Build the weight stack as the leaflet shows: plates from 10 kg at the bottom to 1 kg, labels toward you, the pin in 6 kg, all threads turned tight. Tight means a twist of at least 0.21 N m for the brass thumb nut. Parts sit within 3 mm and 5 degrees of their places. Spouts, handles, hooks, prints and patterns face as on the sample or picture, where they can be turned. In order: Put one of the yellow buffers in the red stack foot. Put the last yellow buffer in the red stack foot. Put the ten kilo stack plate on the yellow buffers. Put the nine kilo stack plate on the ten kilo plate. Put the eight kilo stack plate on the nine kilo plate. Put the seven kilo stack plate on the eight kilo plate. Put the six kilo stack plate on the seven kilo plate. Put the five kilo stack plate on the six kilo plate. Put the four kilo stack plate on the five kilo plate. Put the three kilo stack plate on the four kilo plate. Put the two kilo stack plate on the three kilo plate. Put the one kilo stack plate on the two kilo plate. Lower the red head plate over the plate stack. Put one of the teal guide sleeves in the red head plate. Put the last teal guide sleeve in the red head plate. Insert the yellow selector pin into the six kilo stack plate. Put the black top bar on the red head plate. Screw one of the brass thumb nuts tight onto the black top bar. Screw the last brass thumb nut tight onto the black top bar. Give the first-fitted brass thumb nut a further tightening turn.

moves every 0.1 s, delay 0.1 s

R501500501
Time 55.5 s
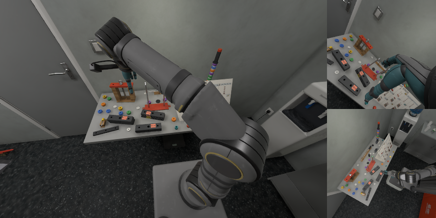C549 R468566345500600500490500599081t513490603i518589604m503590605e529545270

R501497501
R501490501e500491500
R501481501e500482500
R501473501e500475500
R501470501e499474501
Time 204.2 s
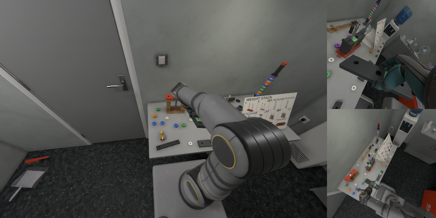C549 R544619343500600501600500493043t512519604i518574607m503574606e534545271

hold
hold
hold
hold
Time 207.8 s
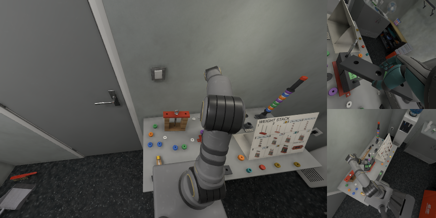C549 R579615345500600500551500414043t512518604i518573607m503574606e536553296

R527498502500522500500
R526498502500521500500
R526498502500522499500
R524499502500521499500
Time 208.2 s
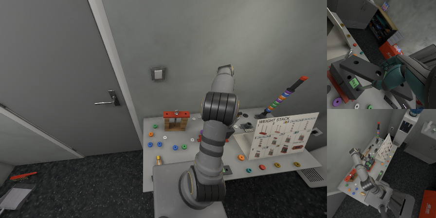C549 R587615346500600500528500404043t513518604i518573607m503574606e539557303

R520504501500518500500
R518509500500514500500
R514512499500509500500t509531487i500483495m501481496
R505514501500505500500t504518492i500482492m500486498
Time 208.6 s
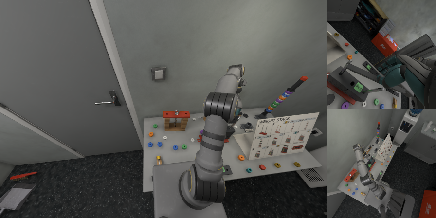C549 R595617347500600500505500400007t512540598i517563607m504557602e545563309

R501510501t499479510i501500500m500505504
Rt498480512i500498501m499503504
Rt498484509i500498501m500500503
R501500501t499498503i500494500m500496501
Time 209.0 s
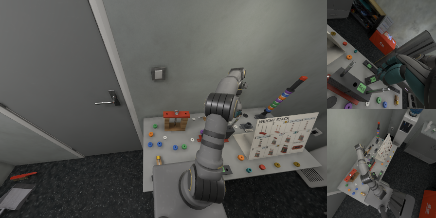C549 R596620347500600500501500400008t513534603i518554606m503554605e546565311

Rt500504501i500494500m500495500
Rt500504500i500494500m500494500
Ri500494500m500494500
Ri500494500m500494500
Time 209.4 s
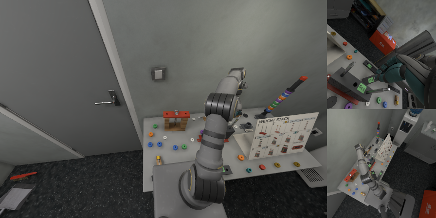C549 R596620347500600500501500400000t513536605i518548606m503547606e546565311

Rt501509497i499494498m500497499
R500500500t502520491i499487493m500494496
Rt503525487i499484491m501493495
Rt504524487i498483492m501492496
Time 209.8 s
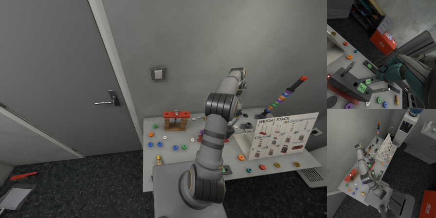C549 R596620347500600500501500400000t512540604i518544605m503542605e546565311

Rt503515493i499489495m500496498
Rt502505497i500495498m499498499
R500502497500499500500t501498500i499500500m499501500
R500510487499494501500i499500500
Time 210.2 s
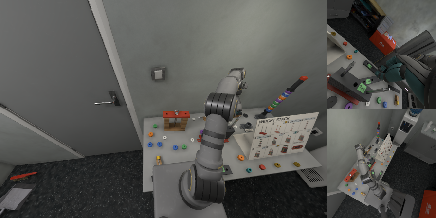C549 R596620347500600500501500400000t512541603i519544605m503543605e546565311

R500519475499489501500i500499500
R500527464499484501500t500501499
R500531460499483501500
R500532462498483501500
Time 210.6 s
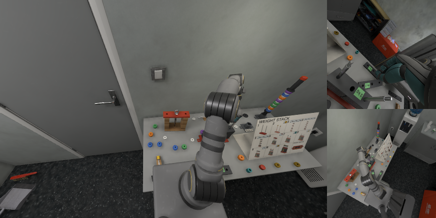C549 R596628337499600499515499401000t512539603i519545606m503544605e542558304

R500528469498486501500
R500517482
R500507493499496500500m500499500
hold
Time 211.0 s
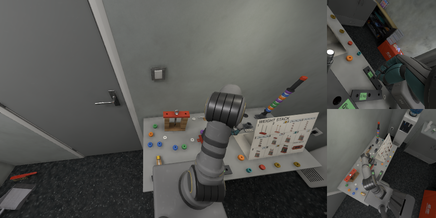C549 R596636328498600497530498405000t512539603i519545606m503544605e541555300

hold
hold
Rm501500500 B496505500
B488516500
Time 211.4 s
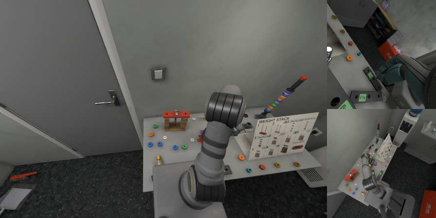C549 R596637327498600497531497405000t512539603i519545606m503543605e540555299

B479528499
R497498497m500499500 B473536499
B471538499
Ri499498499 B475534499
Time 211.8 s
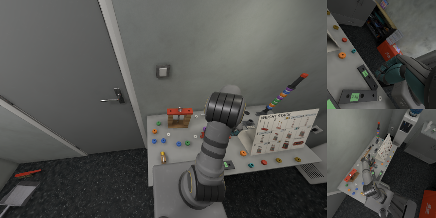C549 R596637327498600497531497405000t512539603i519545606m503543605e539555298

Rt500502500 B483523500
B493510500
hold
hold
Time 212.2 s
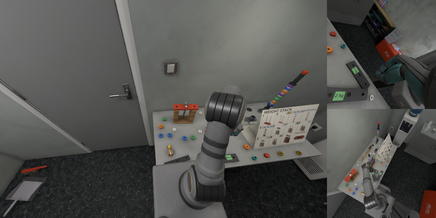C549 R596636328499600497531497405000t512538603i518545605m503543605e542555301

hold
hold
hold
hold
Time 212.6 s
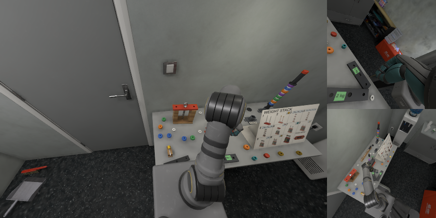C549 R596637327498600497531497405000t512539603i518545605m503543605e541555300

R495506496500497500500t500501500i500499500m500500499
R490512491500494500500t500491502i501508502m500509502
R486517487499492500500t500472502i502524502m499525502
R486518487499491499500t500465501i500531500m500534500
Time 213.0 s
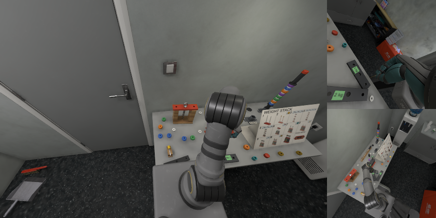C549 R594639325499600497535497406002t512535604i519549607m503548606e540554298

R485520488499491499500t500468499i499525499
R485522489500491499500i498515498m501515498
R486524491500492500500
R488525494500493500500t501497500
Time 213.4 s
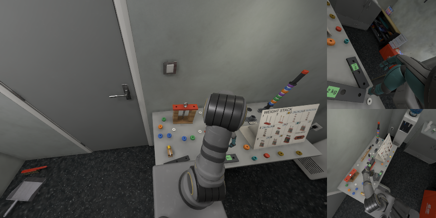C549 R588647321500600496545496411067t512500605i518579606m503579606e538553296

R491526500499494500500
R495527505499495501500
R498528509499495501500
R500529510500495501500
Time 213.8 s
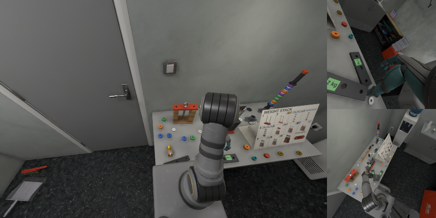C549 R585657321500600495552495415070t512498605i518580606m504580605e536555299

R501529511499494500500
R503528512499493500500
R504528512499493500500
R504528512499493501500
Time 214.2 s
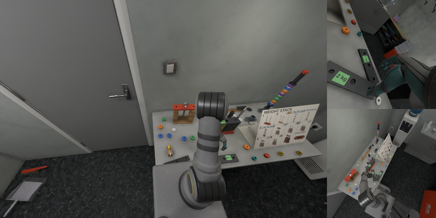C549 R586669325500600493559494420070t512498605i518580606m504580605e536563310

R504528511499493501500
R504528511499492500500
R503525509499494500500
R502523506499496500500
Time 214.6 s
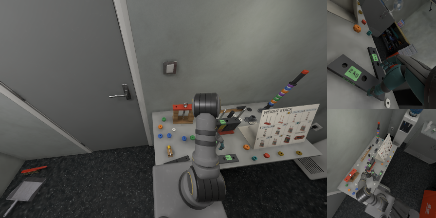C549 R587679329500600491566493425070t512498605i518580606m504580605e537570317

R502521505500497500500
R502519503
R501513502
R500506501500499500500
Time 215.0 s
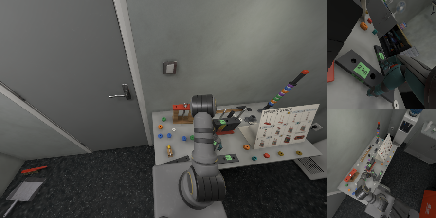C549 R588686330500600491568493427070t512498605i518580606m504580605e537576321

hold
hold
hold
R501506499t500504500i500497500m500495500
R500512499
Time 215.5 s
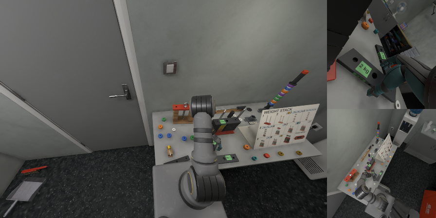C549 R588686330501600491569493428069t512498605i518580606m504580605e537576321

R500514500500500499500m500495500
R500511500t500503500i500497500m500495500
R500506500t500503500m500495500
Rt500503500i500497500m500498500
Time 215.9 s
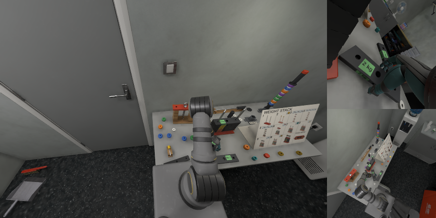C549 R588691330501600491569492428060t513503605i518576606m504574605e537580323

Rt500503500i500497500m500501500
Rt500503500
Rt500503500i500497500
Rt500503500i500497500
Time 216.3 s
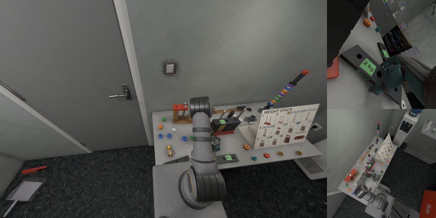C549 R588691330501600491569492428055t513506605i518573606m504574605e537580323

Rt500503500
Rt500503500i500502500
Rt500503500
Rt500504500
Ri500502500
Rt500504500
Ri500502500
Rt500502500i500500499m500499500
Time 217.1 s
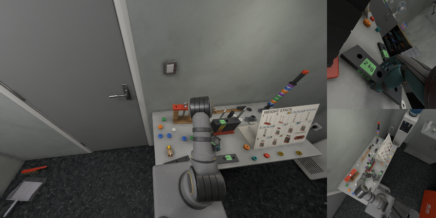C549 R588691330501600491569492428050t513512605i518575606m504574605e537580323

Rt501514497i500491500m500494499
Rt502527492i499482498m500489498
R501500500t503532489i499479498m500487498
hold
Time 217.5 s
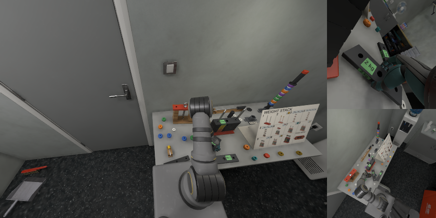C549 R588691330501600491569492428044t513516604i518572605m504573605e537580323

Rt502532489i500476496m500483497
hold
hold
R500498501
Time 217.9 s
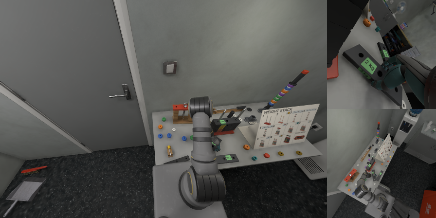C549 R588691330501600491568492428042t514517604i516571605m503572605e537580323

R500496500
R500494500
R500491500t500533488i501478496m501485497
R500487500e503489494
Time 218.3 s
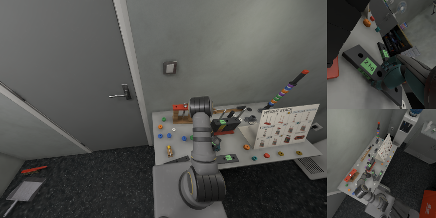C549 R588690330501600491569493428042t514517605i516571605m504572605e537579323

R501483500500499500500
R504472497500497500500
R509464494501493501500
R522458488502483501500
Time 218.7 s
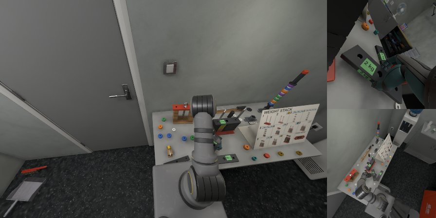C549 R589683329501600492571493430042t512517604i517570605m504572605e537572318

R535456482504474502500
R541451483504468502500
R540447488503468503500
R536443498502470502500
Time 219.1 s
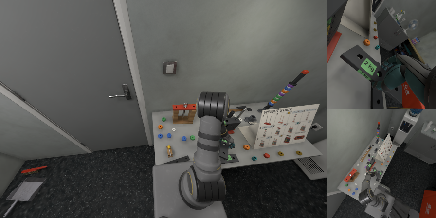C549 R601669324501600496589498455042t512517604i517570605m505572605e538562309

R533441506501472501500
R529438514501475501500t504533488m499484497
R526437518500477500500
R524437520500478500500
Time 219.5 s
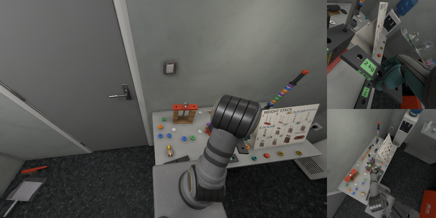C549 R613645327499600498600501491042t512517604i517570605m504572605e542549287

R524438521500478500500
R524438522500477500500
R523439523500475500500
R518445525500471500500
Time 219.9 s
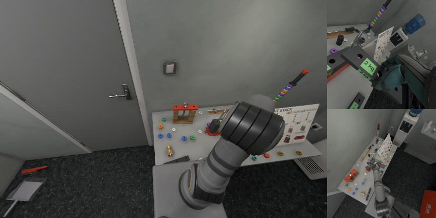C549 R621626334499600498599501515042t512517604i517570605m504572605e543547281

R512453527500466500500
R505466528501463500500
R500477528501462500500
R495488527501462500500
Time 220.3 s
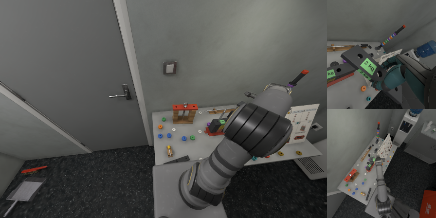C549 R625612343499600498584502554042t512517604i517570605m504572605e545548280

R491495526502462499500
R488501525502462500500
R486505525502462500500
R484508525501462500500
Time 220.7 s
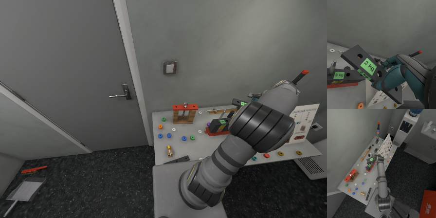C549 R622611353500600499550501587042t512517604i517570605m504572605e550549282

R483510524501463500500
R486512520501468500500
R489514515501476501500
R493514509501485501500
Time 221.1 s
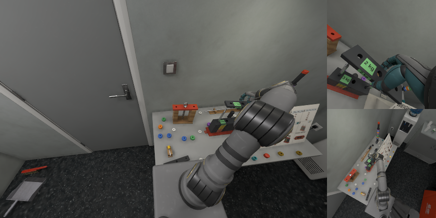C549 R617616361500600500509500600042t512517604i517570605m504572605e557553287

R496511505501492500500
R497506502
R498501500500499500500
hold
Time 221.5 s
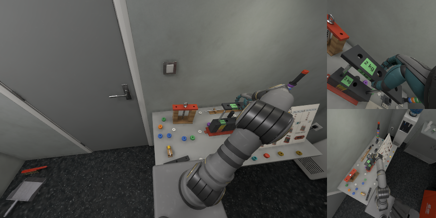C549 R616621363500600501499499600042t512517604i517570605m504572605e560555289

hold
hold
hold
R499502499501499500500
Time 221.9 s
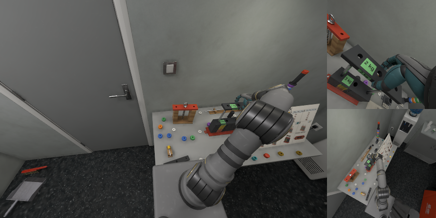C549 R616621363500600500499500600042t512517604i517570605m504572605e560555289

R499507498502498501500
R499513498502498501500
R499515499
R499516500
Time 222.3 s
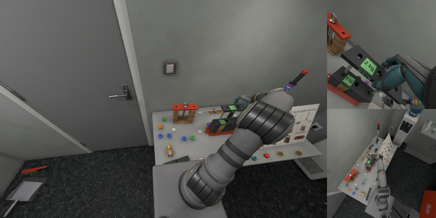C549 R616626363499600502496498600042t512516604i517570605m504572605e561556289

R499515500
R500509499
hold
R500498500i501479497m499484497
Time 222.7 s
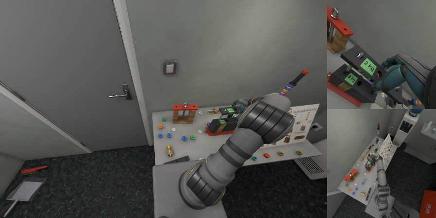C549 R616631363499600502496498600042t512516604i517570605m504572605e563557290

hold
hold
R499509500
R499524500500499501500
